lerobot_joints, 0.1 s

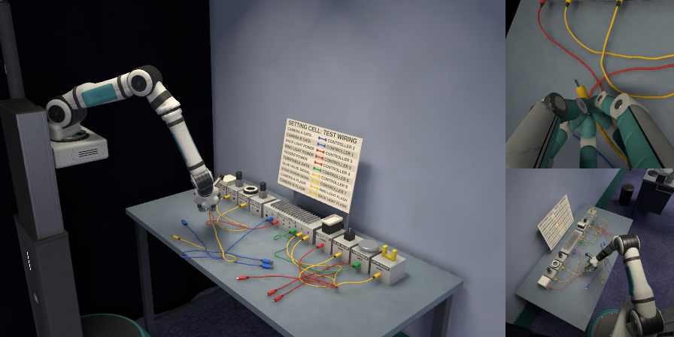R joints 52 63 93 58 52 30, 497 -292 927, 44 51 -74, -48 -56 -68, 6, tips 0 -10 146, 11 -4 147, 8 8 146, -8 8 146, -11 -4 147. Torso joints 878. Base. Camera -487 -1811 1748, 59 73 -34, 78 -63 0
{"j1.pos": 52.2, "j2.pos": 63.4, "j3.pos": 92.8, "j4.pos": 57.5, "j5.pos": 51.7, "j6.pos": 30.2, "grip.pos": 4, "thumb_x.pos": 0.0, "thumb_y.pos": -10.0, "thumb_z.pos": 145.7, "index_x.pos": 10.7, "index_y.pos": -4.1, "index_z.pos": 146.5, "middle_x.pos": 7.8, "middle_y.pos": 8.0, "middle_z.pos": 145.8, "ring_x.pos": -8.1, "ring_y.pos": 7.9, "ring_z.pos": 145.7, "little_x.pos": -10.7, "little_y.pos": -3.9, "little_z.pos": 146.7, "t1.pos": 877.8, "forward.pos": 0.0, "left.pos": 0.0, "turn_left.pos": 0.0}

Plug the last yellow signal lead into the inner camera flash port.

{"j1.pos": 49.0, "j2.pos": 63.7, "j3.pos": 95.2, "j4.pos": 75.9, "j5.pos": 45.8, "j6.pos": 29.7, "grip.pos": 0, "thumb_x.pos": 0.0, "thumb_y.pos": -5.7, "thumb_z.pos": 143.3, "index_x.pos": 3.4, "index_y.pos": -1.6, "index_z.pos": 142.6, "middle_x.pos": 3.0, "middle_y.pos": 3.3, "middle_z.pos": 142.5, "ring_x.pos": -3.1, "ring_y.pos": 3.3, "ring_z.pos": 142.3, "little_x.pos": -3.3, "little_y.pos": -0.5, "little_z.pos": 141.9, "t1.pos": 877.8, "forward.pos": 0.1, "left.pos": 0.0, "turn_left.pos": 0.0}
